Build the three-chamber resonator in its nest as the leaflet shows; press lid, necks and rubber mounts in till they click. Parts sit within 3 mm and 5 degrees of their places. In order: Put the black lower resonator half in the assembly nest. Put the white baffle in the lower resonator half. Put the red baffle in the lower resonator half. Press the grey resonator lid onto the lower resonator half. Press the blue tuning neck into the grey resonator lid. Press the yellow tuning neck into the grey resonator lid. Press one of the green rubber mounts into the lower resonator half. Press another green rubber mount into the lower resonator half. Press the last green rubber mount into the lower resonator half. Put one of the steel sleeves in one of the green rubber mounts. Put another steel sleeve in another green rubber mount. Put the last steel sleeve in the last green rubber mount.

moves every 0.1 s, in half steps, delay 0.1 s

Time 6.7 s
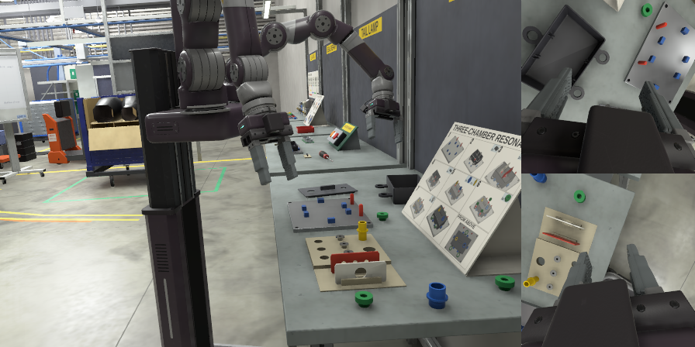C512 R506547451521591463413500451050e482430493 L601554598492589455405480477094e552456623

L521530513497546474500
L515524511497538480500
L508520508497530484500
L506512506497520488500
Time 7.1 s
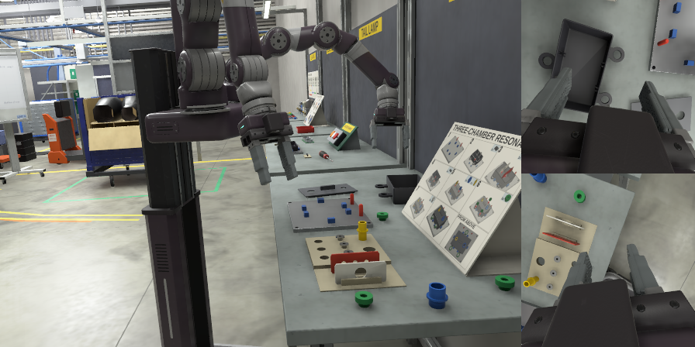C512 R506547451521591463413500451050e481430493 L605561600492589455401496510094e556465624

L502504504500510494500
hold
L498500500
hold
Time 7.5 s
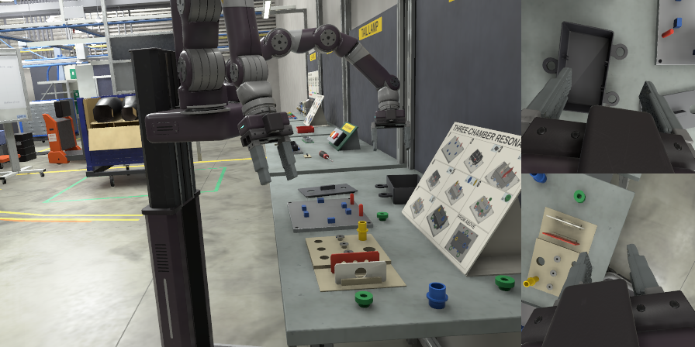C512 R506547451521591463413500451050e481430493 L606562600492589455402500518094e557467625

L498498500
hold
hold
L496496500
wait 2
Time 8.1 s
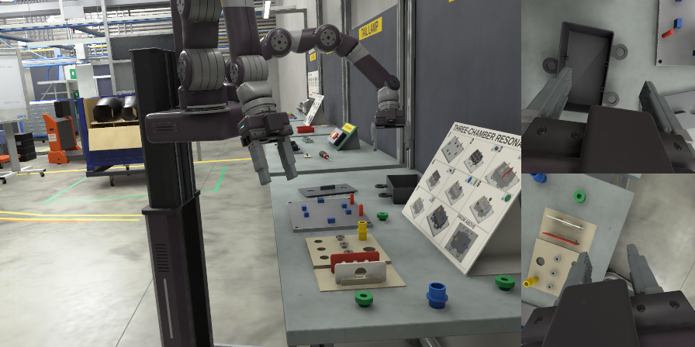C512 R506547451521591463413500451050e482430493 L606562600492589455401500517094e556467625

L496522502500500500460
L498546502500500500460
L498568502500500500460
L498580502500500498472
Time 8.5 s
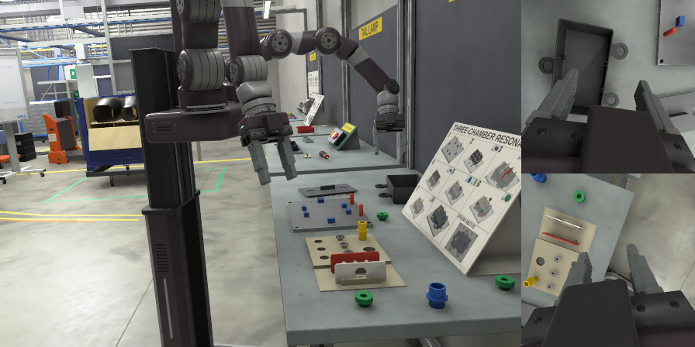C512 R506547451521591463413500451050e482430493 L606567600492589455402499517064e557471625

L498576502
L498560502
L498532502
hold
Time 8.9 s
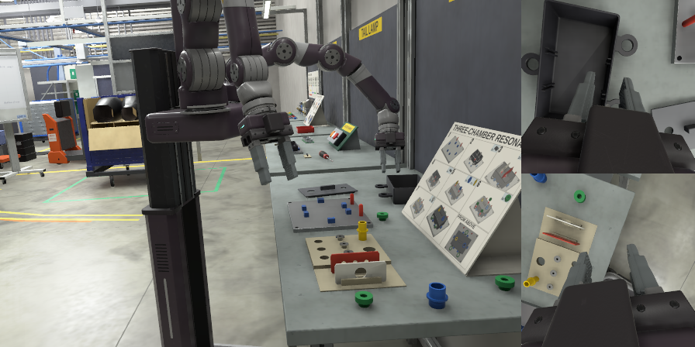C512 R506547451521591463413500451050e481430493 L606584600492589455402500518036e560485625

L498498500
hold
L498502500
L494516496500498500500
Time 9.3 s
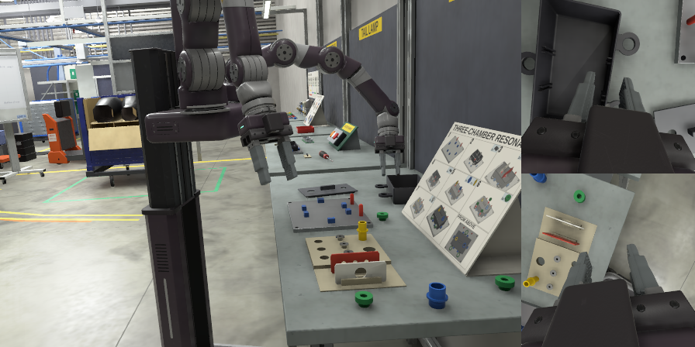C512 R506547451521591463413500451050e481430493 L606584600492589455402500517036e560485625

L492532492
L492534492
L496528492
L498516496
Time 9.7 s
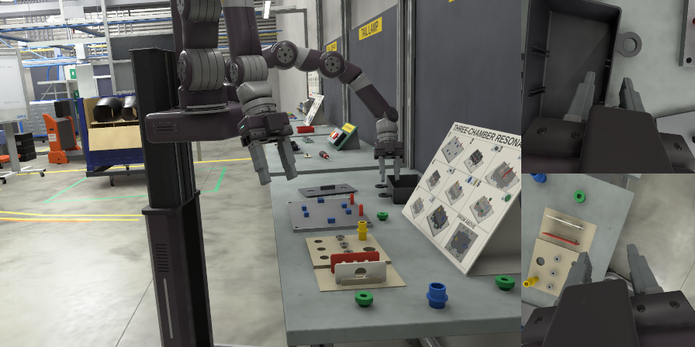C512 R506547451521591463413500451050e482430493 L605590599492589455401500517036e560490624

hold
hold
L496498502500500500464
L498498500
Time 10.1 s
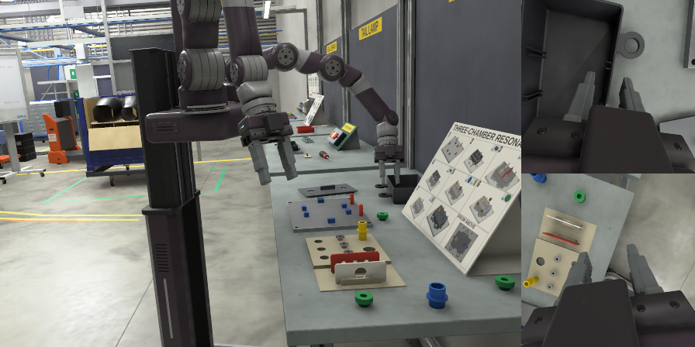C512 R506547451521591463413500451050e482430493 L605592598492589455401500517036e560492624

hold
hold
hold
hold
L480476493502498498500
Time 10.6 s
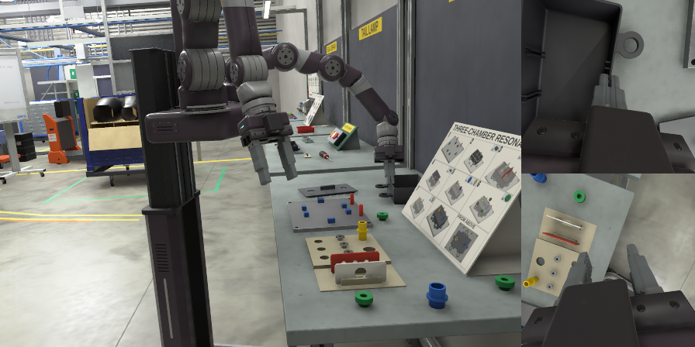C512 R506547451521591463413500451050e482430493 L605592598492589455401500517002e560492623

L457458482506496498500
L434450467510496499500
L414452454512496499500
L403458451510496499500
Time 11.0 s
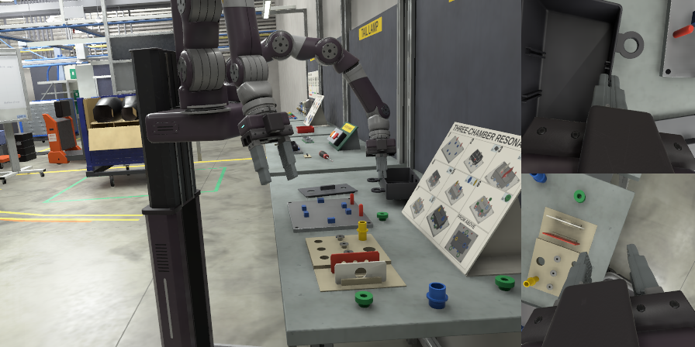C512 R506547451521591463413500451050e481430493 L595585593495591460401501513002e557478620

Re502500502 L401464451508496500500e465426452
L401470449506496502500
L401472449504494502500
L399478449500494502500
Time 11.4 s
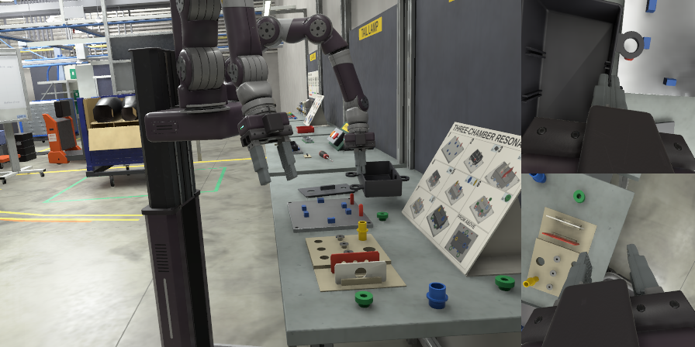C512 R506547451521591463413500451050e482430493 L572577580498594466400501508002e546459607

L399480449496496502500
L399484447494496500500
L399490447492494500500
L399500447490494501500
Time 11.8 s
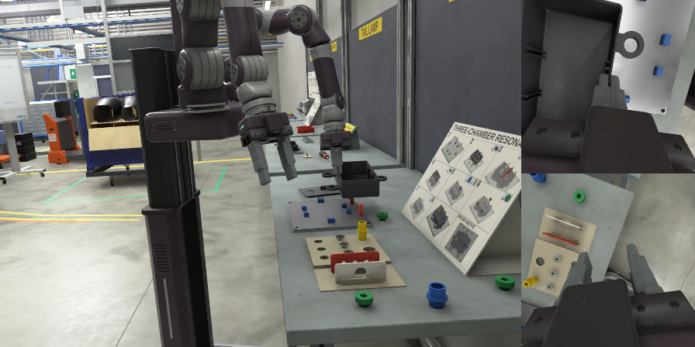C512 R506547451521591463413500451050e482430493 L553574570499593464400501504002e535455601

L405512449488496503500
L426532460486496501500
L451542475488496501500
L475528489
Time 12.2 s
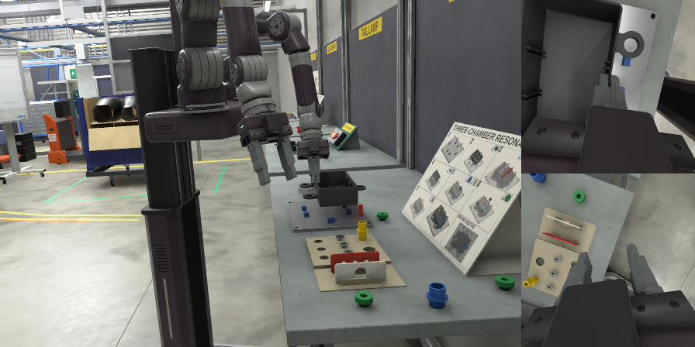C512 R506547451521591463413500451050e482430493 L535579560500590456400500500002e520459597

L492508498
hold
hold
L492502498498500498500
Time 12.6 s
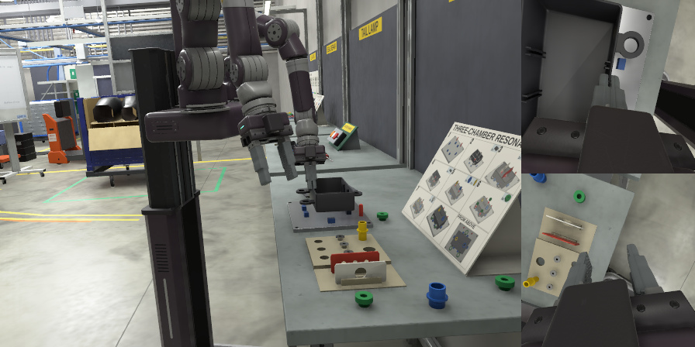C512 R506547451521591463413500451050e482430493 L534582559500589455400500500002e518463596

L486508497e494508494
L482508497e494508492
L482508499e494508494
L490508501e498508494
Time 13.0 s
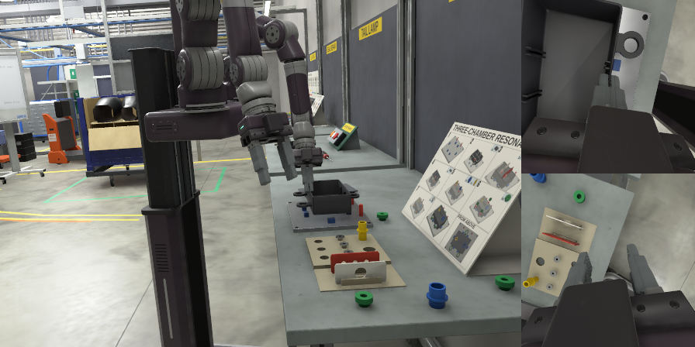C512 R506547451521591463413500451050e482430493 L531584558501589454400501500002e517465595

L496510502e504508494
L498510502e506510494
L500512502
L498518504
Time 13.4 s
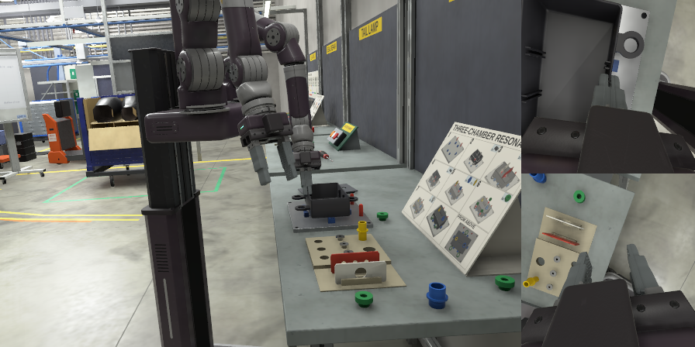C512 R506547451521591463413500451050e481430493 L530586557501588453400501500002e518467594

L498522504
L500518504
hold
L504510502504498504500
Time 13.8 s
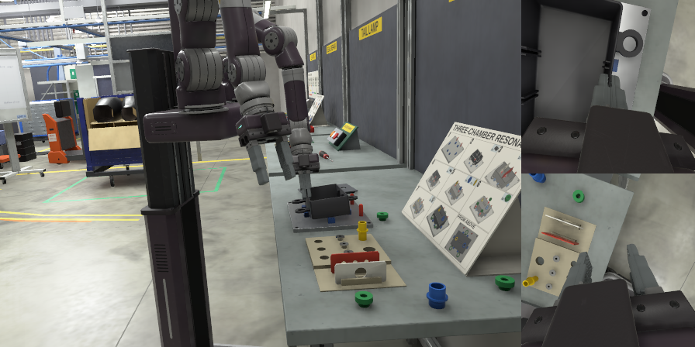C512 R505547451521591463413500451050e481430493 L529588558502588452400503500003e517470595

hold
hold
L504502504
L504492504
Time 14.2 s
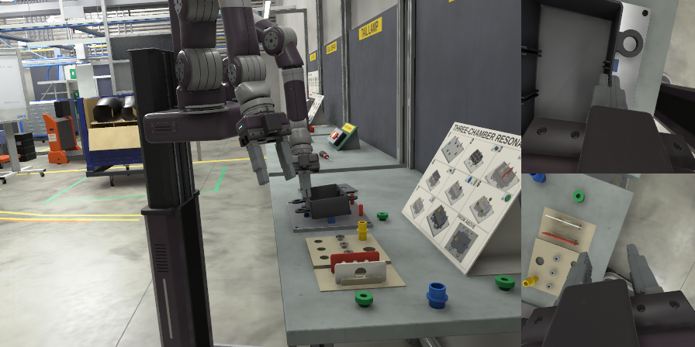C512 R505547451521591463413500451050e481430493 L529588558503588453400503500003e517470594

L504484504
L500482504
L498486504
hold
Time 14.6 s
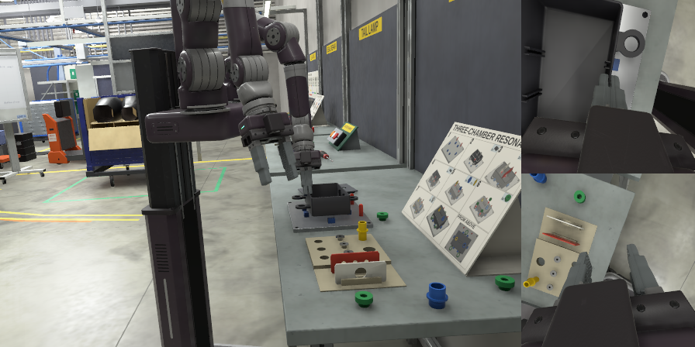C512 R506547451521591463413500451050e481430493 L530585558501589454400501499002e517466594

hold
hold
hold
L500498502
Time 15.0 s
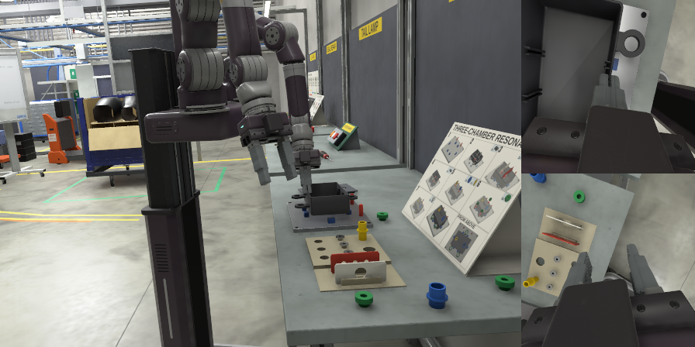C512 R506547451521591463413500451050e481430493 L530585558501589454400501499002e517466595

L502498502
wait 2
L500498502
hold
L500498502
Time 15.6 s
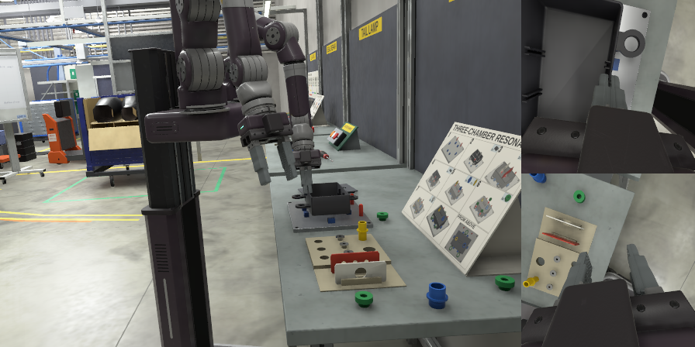C512 R506547451521591463413500451050e481430493 L530585558501589454400501499002e517466594

L500498502502500500500
L498498504506502498500
L498500504506502498500
L498502502
L498504502
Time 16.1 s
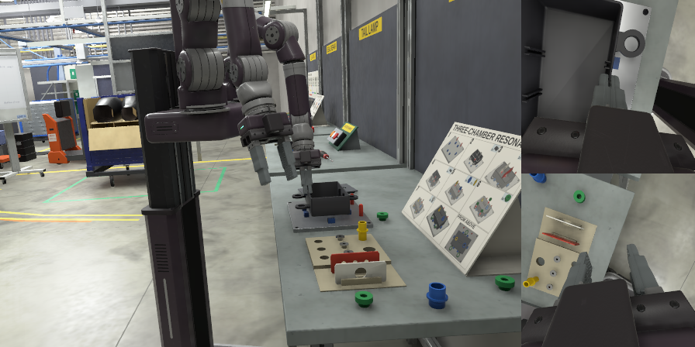C512 R506547451521591463413500451050e481430493 L530585558501590457400501500002e517466594

L498506502
L500510502
L500512502
L502516502
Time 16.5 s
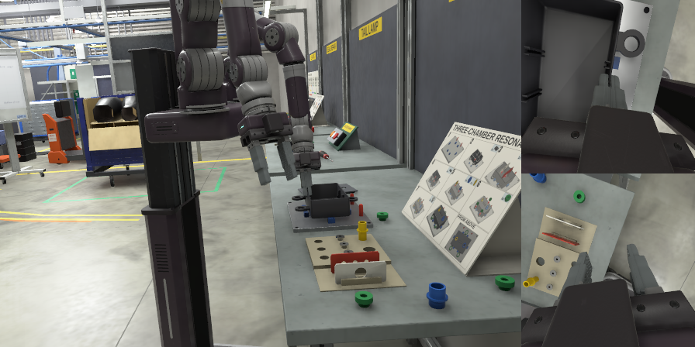C512 R506547451521591463413500451050e481430493 L530587558502590456400502500002e517468594

L502516500
L502508500
L500502502
hold
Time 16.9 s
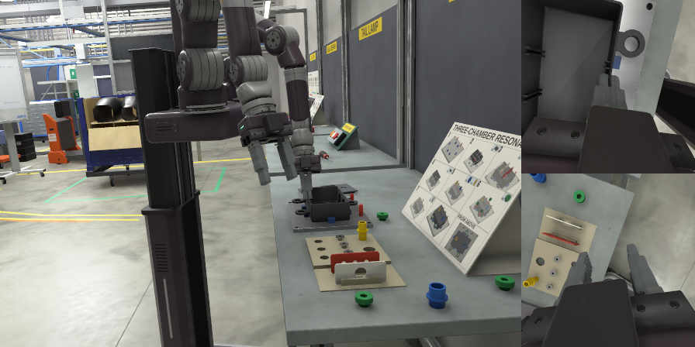C512 R506547451521591463413500451050e481430493 L530589558501591458400501500002e518469593

hold
hold
L500504502500500500524
hold
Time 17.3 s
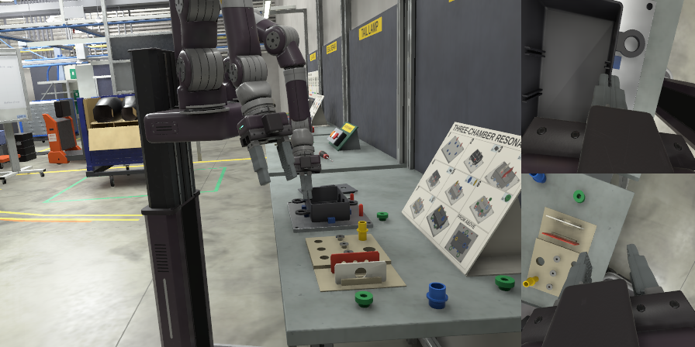C512 R506547451521591463413500451050e481430493 L530589558501591458400501500002e518469593

hold
L498498502
hold
hold
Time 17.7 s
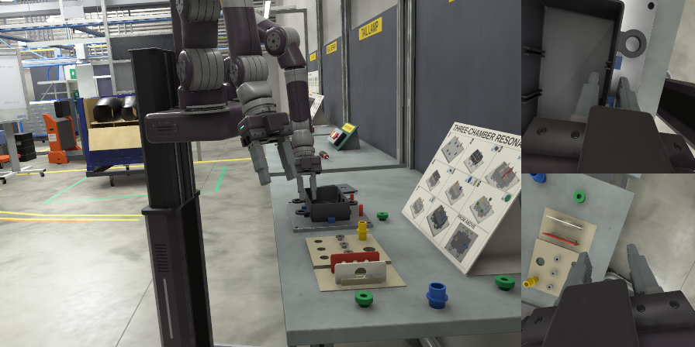C512 R506547451521591463413500451050e481430493 L530590558501591458400501500026e518470593

hold
hold
R518504499500486500476 L500468502
R538512494500474500500 L500440504500498502500
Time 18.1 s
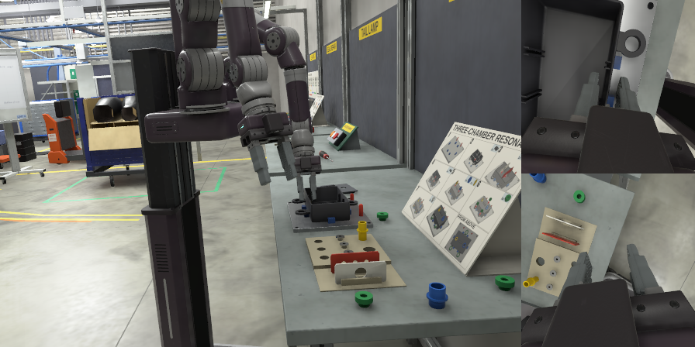C512 R506547451521591463414500450049e481430493 L530589558501591458400501500026e518470593

R546526494500468498500 L503444510503492512500
R546538494500464498500 L507466520505484524500
R548544494500462498500 L513480525507478528500
R548546496500464498500 L516486529509476528524
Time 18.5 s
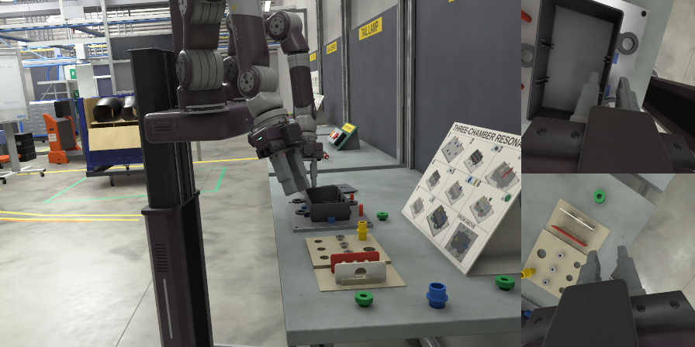C512 R516554449529591470429500430026e486435487 L531579561494591460401490491026e521459593

R546546496500464498500 L516488533511476527500
R544546496500462498500 L514490533513474525500
R542546496500462498500 L514490533515474523500
R540546496500464498500 L514490533517476523500
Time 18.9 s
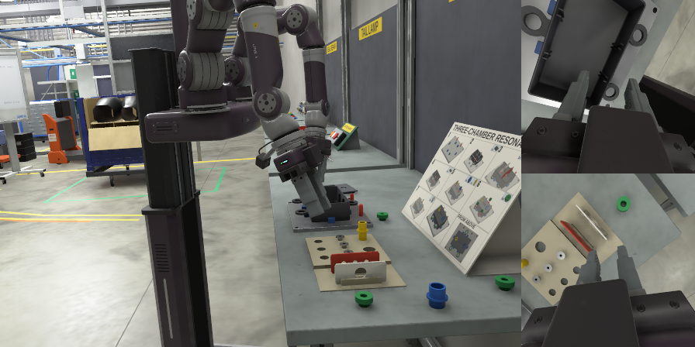C512 R526565447537591479450500413026e492445478 L535577567484592466408473472050e533455593

R538548496500464498500 L514492533517476521500
R538548496498464498500 L516494533519474519500
R538548496498464498500 L516494533521474517500
R536550498500464498500 L514494533521474517500
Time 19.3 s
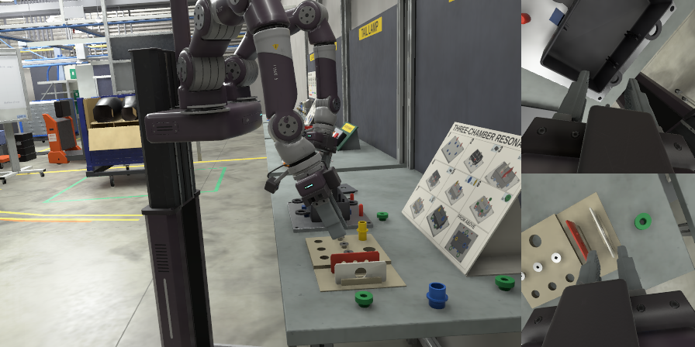C512 R535575446541590489475500403026e498456471 L538575574475593474420465451050e541453595

R530550498500466498500 L514494533521474515500
R524544499500470498500 L516494533523474513500
R512524499500482498500 L516494535525474511500
R504506502 L518496535526474505500
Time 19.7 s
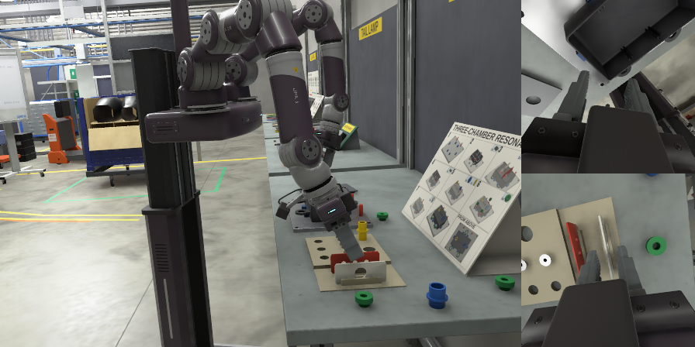C512 R542586445543590500499501400026e502468466 L542574581469594483436466431050e546452596

L518496533526476497500
R498498504498500500500 L518496533524476491500
L520496533521474487500
R498498502 L524496531519472483500
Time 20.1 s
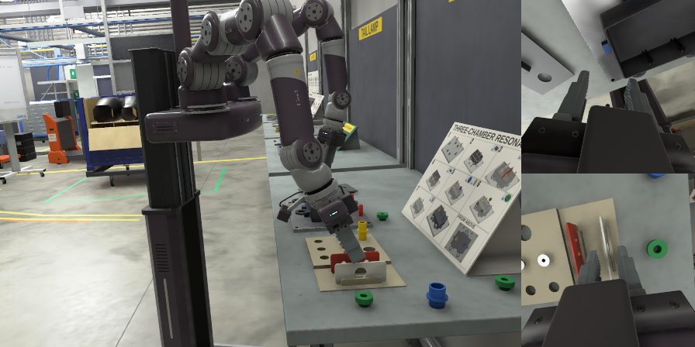C512 R542586445543590500500500400026e502470465 L546573588473596495450482415050e546450597

L524496531517472481500
L524496533513472481500
L524496535507472478500
L528494539501472476500
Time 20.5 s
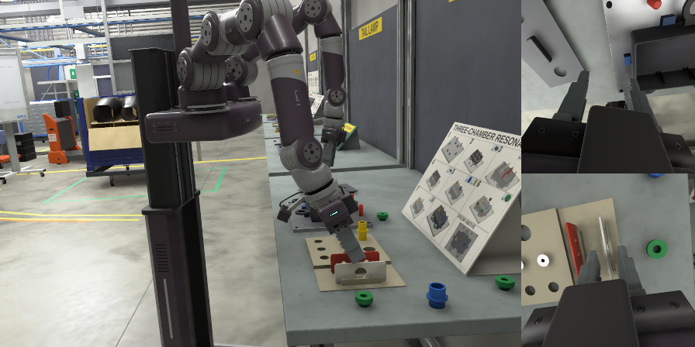C512 R542586445543590500500500400026e502470465 L553573596489599501471498404050e545447600

L534494544497476472500
L541496552496482468500
L541496554494484466500
L539496554494484466500
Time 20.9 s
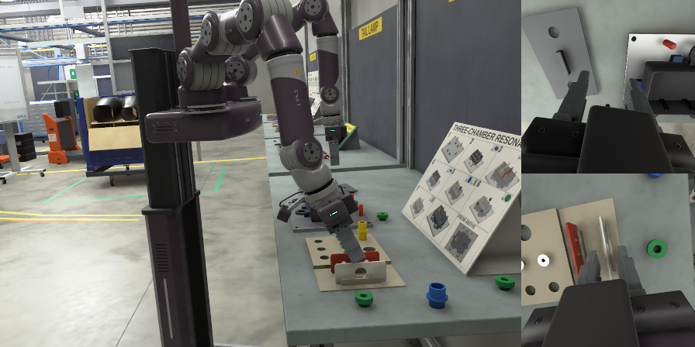C512 R542586445543590500500500400026e502470465 L560572605508600499484500401050e545445607

L543496556496484466500
L543498558498486466500
L541504554500488466500
L536508546500490470500
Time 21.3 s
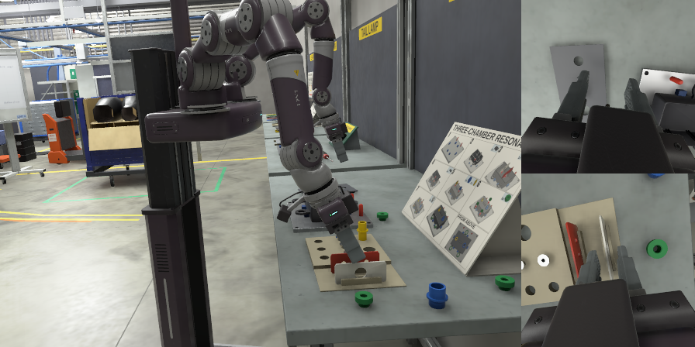C512 R542586445543590500500500400026e502470465 L570571616532595498495499400050e547447617

L522504529501494480500
hold
hold
L498500500500500500500
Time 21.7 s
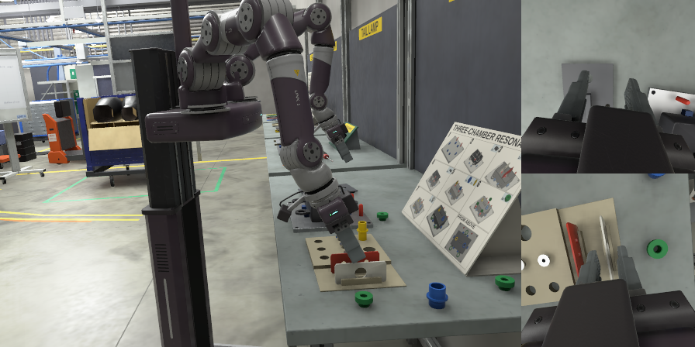C512 R542586445543590500500500400026e502470465 L574572621543590499499500400050e549451622

L498500502
hold
hold
hold
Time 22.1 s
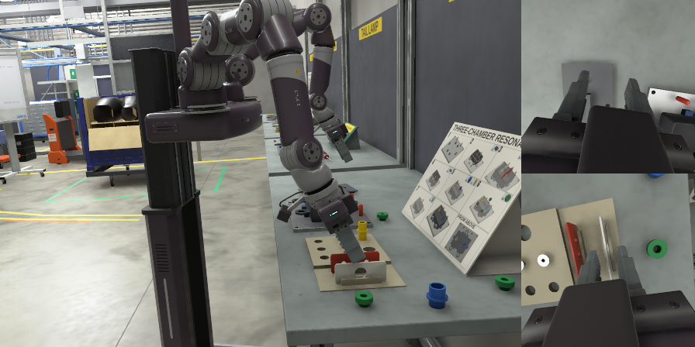C512 R542586445543590500500500400026e502470465 L573572621542591499499500400050e549451622

hold
L496498502
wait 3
R506512504
R514526507500498500500
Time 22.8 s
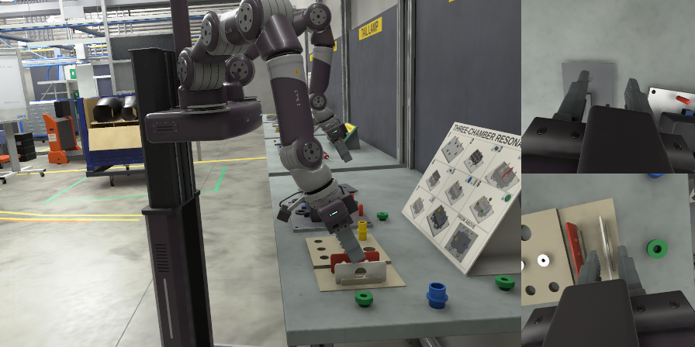C512 R542586445543590500500500400026e502470465 L573572621542591499499500400050e549451622

R514528505
R508524504500500500500
R502514502
hold
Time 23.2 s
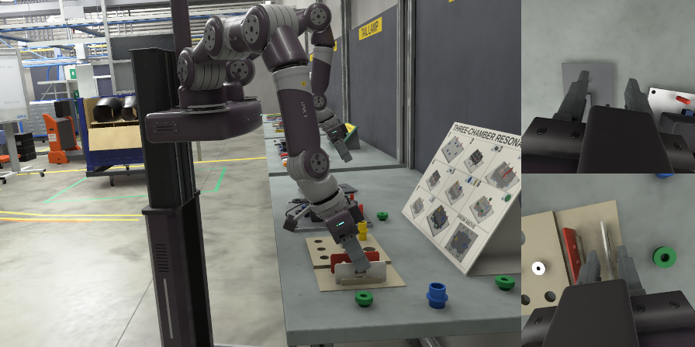C512 R545593446543590500500500400026e505476465 L573572621542591499499500400050e549451622

hold
R498496502500500500474
hold
hold
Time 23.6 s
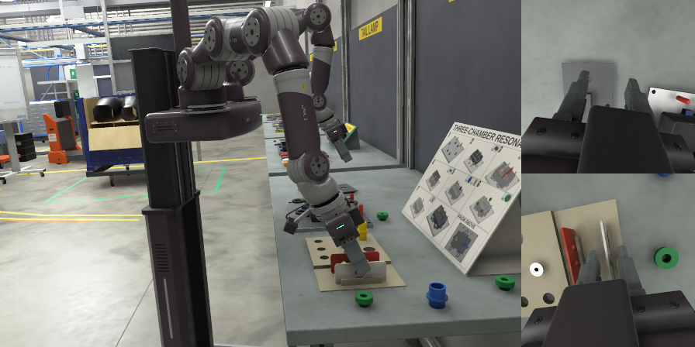C512 R545593446543590500500500400024e505476465 L573572621542591499499500400050e549451622

hold
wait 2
R500478502
R498454504500502500500
R499436522500508500500
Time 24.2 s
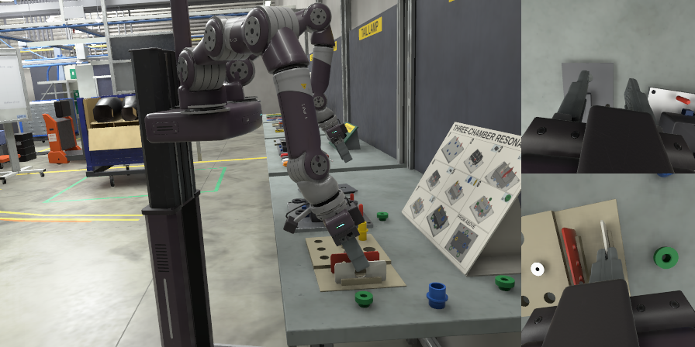C512 R545591446543590500500500400002e505475465 L573572621542591499499500400050e549451622

R500430544500512500500
R498436572500514500500
R497450596500512500500
R498464608500508500500
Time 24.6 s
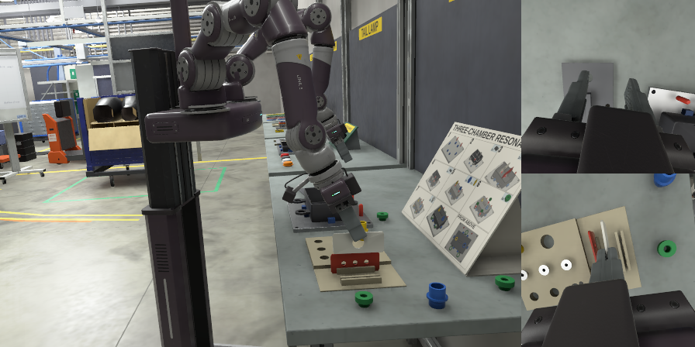C512 R545576457543590495491500400002e506457477 L573572621542591499499500400050e549451622

R498474610502506502500
R498480612502504502500
R496486612
R496490612500500500500
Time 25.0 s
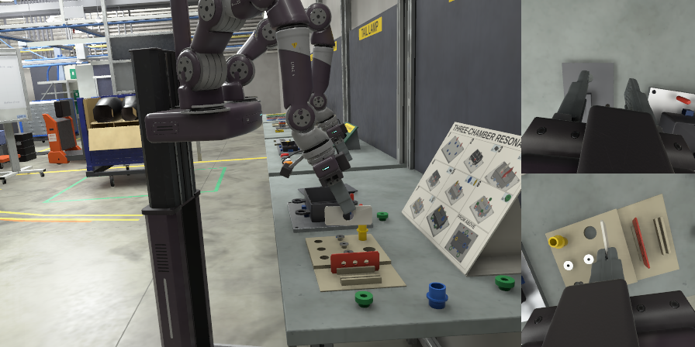C512 R545571480542590494486500401002e510451493 L573572621542591499499500400050e549451622

R496490612
R496492614502496500500
R498496614502494500500
R498498612500492500500
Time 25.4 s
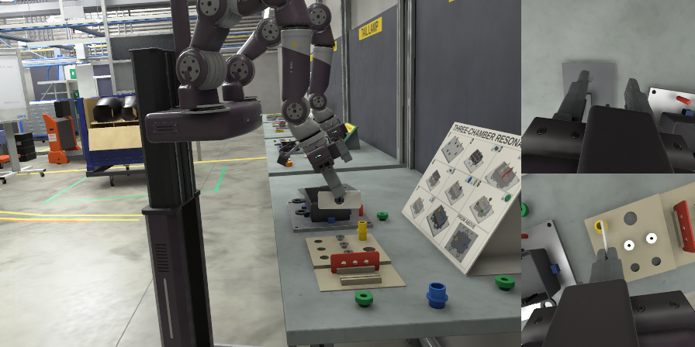C512 R544570502542590494487499401002e514449507 L573572621542591499499500400050e549451622

R496500612500492500500
R498502612502492500500
R498502612502490500500
R500504612502490498500
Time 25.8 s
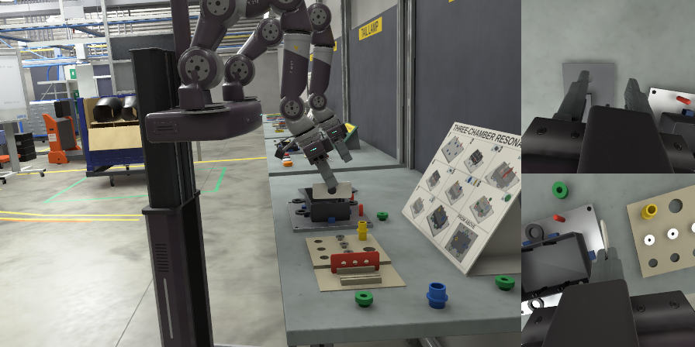C512 R544570529542590496492499400002e517449534 L573572621542591499499500400050e549451622

R500506612502490498500
R498510612502492500500
R500512608502492500500 L498498498
R499516594
